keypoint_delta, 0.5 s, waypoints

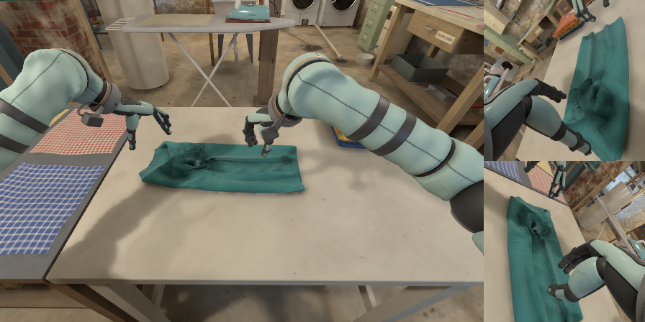R 36 324 379, 0 100 0, -59 0 81, 30, tips 13 18 104, 18 60 105, 4 60 105. L -216 330 422, 1 100 0, -73 1 -68, 78, tips 12 7 104, 18 -83 106, 4 -86 106. Base. Head 0 28. Camera 451, 0 70 72, 100 0 0

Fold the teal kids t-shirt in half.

R500500501504501496498501503t500500500i500500500m500500500 L489498498498499507498501493t500500500i500497499m499501500 B500500500 E499496
